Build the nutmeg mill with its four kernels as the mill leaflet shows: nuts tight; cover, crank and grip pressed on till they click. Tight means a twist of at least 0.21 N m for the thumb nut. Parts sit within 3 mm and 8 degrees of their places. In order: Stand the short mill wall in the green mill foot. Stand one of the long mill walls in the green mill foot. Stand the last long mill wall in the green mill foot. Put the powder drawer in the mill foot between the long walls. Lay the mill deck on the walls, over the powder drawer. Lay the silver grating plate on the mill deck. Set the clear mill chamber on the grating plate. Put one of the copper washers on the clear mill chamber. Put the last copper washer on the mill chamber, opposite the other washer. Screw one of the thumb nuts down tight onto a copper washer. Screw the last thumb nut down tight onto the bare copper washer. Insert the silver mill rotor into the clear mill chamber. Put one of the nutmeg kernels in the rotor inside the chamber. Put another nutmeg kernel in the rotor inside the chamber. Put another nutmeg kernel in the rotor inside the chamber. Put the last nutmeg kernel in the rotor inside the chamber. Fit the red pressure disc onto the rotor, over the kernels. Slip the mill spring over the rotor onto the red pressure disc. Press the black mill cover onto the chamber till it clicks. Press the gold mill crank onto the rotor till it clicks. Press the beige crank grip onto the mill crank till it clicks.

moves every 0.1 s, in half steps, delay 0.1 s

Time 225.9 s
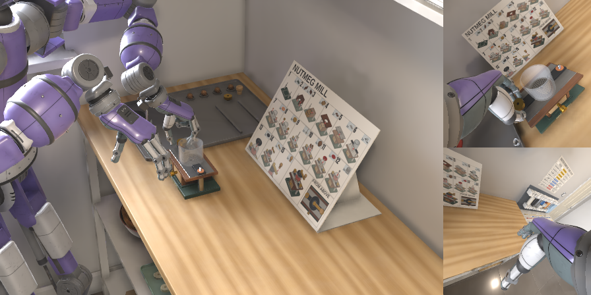C533 R461705552500600500593500464096t515488623i521606624m504606625r487607622e387681511 L475761665500600500403500474030t515476624i524431625m506431625r490460566e444685728

L500500500500406500500t500493500i500505500m500505500e545532431
L498500500502414501500t500496500i500505500
L500498498502444501500t499497500i500505500
L498500499502478500500t500497499i500502499m500503499
L498500500t502486496i499507498m500508497r500500498
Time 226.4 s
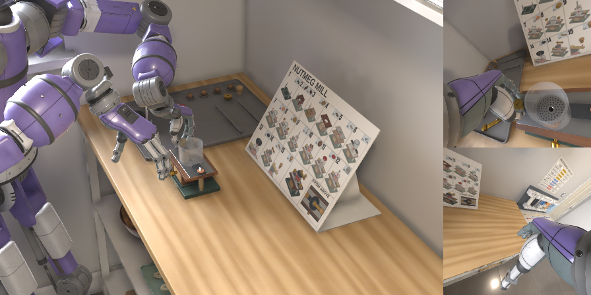C533 R461705552500600500593500464096t515488623i521606624m504606625r487607622e387681511 L475761664500600500448500415022t515472624i524435626m506434626r490460566e454693714

L498500500500506500500t503477492i498512496m500513495r500500497
L498500500500530500500t503474490i497514495m500514494r500500497
L499500502500558500500i497514495r500500497
L499500502500568500500r500500497
L500498500500566500500i498514495r500500497e474472544
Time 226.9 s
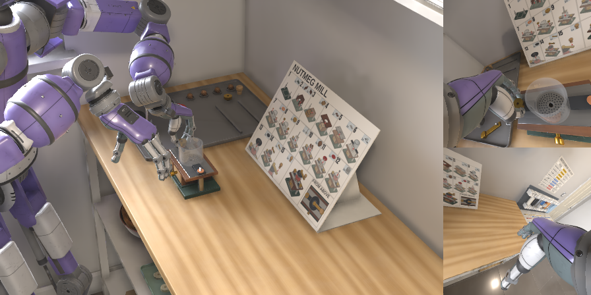C533 R461705552500600500593500464096t515488623i521606624m504606625r487607622e386681511 L474761665500600500426500432018t519469623i524436625m506436625r490460562e450690720

L500498500500560500500t497475491r500500497
L500500500500548500500
L498498500500538500500t493476491r500499497
L498498500500528500500t495482494i499511497m500508497r500499499
Lt497494498i499504499m500503499r500500501
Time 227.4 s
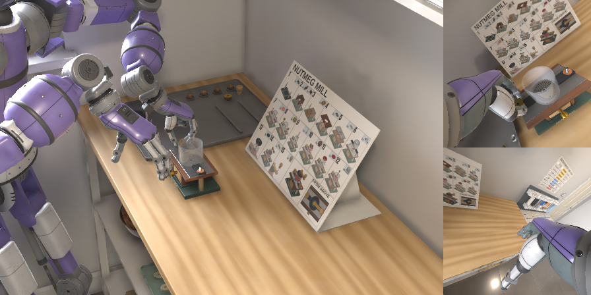C533 R461705552500600500593500464096t515488623i521606624m504606625r487607622e387681511 L474761665500600501404501472016t523468623i524436625m506437624r490459557e444685728

L500500500498504500500t500501500i499500500m500499500
Lt499502500i500499500m500499500
Lt499502500i500499500m500498500
Lt499502500i500498500m500498500
Lt499504500i500497500m500496500
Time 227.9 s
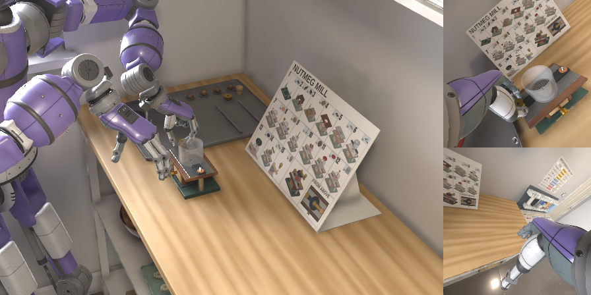C533 R461705552500600500593500464096t515488623i521606624m504606625r487607622e387681511 L474761665500600500403500476021t524471624i524434625m506435625r490459559e443685729

Lt499503500
Lt496503501r500501503
Lt495502501i500499500r500501505
Lt494502500m500499500r500500505
Lt496501500r500499504
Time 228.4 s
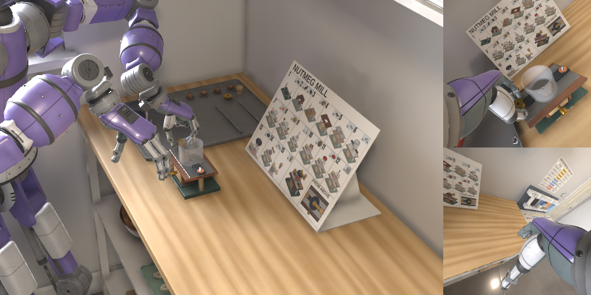C533 R461705552500600500593500464096t515488623i521606624m504606625r487607622e387681511 L474761665500600500403500476029t519475624i524431625m506431625r490460563e443685729

hold
Lt499501500r500500501
Lt499500500
L500500500500496500500
L501500498500472500500
L501500496500444500500t500498500i500503500m500502500
